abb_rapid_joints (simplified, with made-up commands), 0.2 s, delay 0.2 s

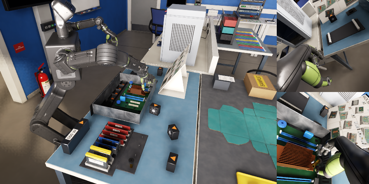R joints 121 41 -143 103 106 -18 3, 520 -170 83, 4 1 -100, 71 70 3, 40, tips 15 19 125, 23 74 125, 6 74 125, -10 41 64, -22 40 58. L joints 98 104 -81 126 94 -68 8, 348 402 192, 0 0 -100, -97 26 0, 37, tips 15 -11 124, 15 -83 125, 6 -44 74, -10 -40 66, -21 -39 59. Torso joints 417. Base. Camera 225 -1188 745, 19 81 -56, 98 -21 3
T_ROB_R: MoveAbsJ [121.4,41.3,-142.9,102.9,105.8,-17.7,3.1], v10, fine, tool0;
T_ROB_R: g_MoveTo 40.0;
T_ROB_R: Set_thumb [15.3,18.9,124.8];
T_ROB_R: Set_index [23.2,73.5,125.2];
T_ROB_R: Set_middle [6.4,74.2,125.5];
T_ROB_R: Set_ring [-9.7,41.0,64.5];
T_ROB_R: Set_little [-21.8,39.5,58.0];
T_ROB_L: MoveAbsJ [98.5,104.2,-81.3,125.7,93.6,-68.1,7.6], v10, fine, tool0;
T_ROB_L: g_MoveTo 37.1;
T_ROB_L: Set_thumb [15.0,-11.1,124.0];
T_ROB_L: Set_index [15.1,-82.8,125.0];
T_ROB_L: Set_middle [6.4,-43.6,73.9];
T_ROB_L: Set_ring [-9.9,-40.2,65.8];
T_ROB_L: Set_little [-21.3,-39.3,59.3];
Set_torso [417.5];
Set_base [0.0,0.0,0.0];

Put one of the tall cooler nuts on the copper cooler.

T_ROB_R: MoveAbsJ [115.2,44.1,-133.4,98.2,111.8,-26.2,-9.5], v200, fine, tool0;
T_ROB_R: g_MoveTo 40.3;
T_ROB_R: Set_thumb [15.4,18.9,124.8];
T_ROB_R: Set_index [23.7,73.1,125.0];
T_ROB_R: Set_middle [6.5,74.1,125.5];
T_ROB_R: Set_ring [-9.7,40.0,65.8];
T_ROB_R: Set_little [-20.9,39.6,59.5];
T_ROB_L: MoveAbsJ [98.5,104.3,-81.3,125.7,93.7,-68.1,7.5], v10, fine, tool0;
T_ROB_L: g_MoveTo 37.5;
T_ROB_L: Set_thumb [15.1,-11.0,123.9];
T_ROB_L: Set_index [15.1,-82.6,125.0];
T_ROB_L: Set_middle [6.4,-43.1,73.5];
T_ROB_L: Set_ring [-9.9,-40.1,65.7];
T_ROB_L: Set_little [-21.1,-39.4,59.3];
Set_base [0.1,-0.1,0.0];
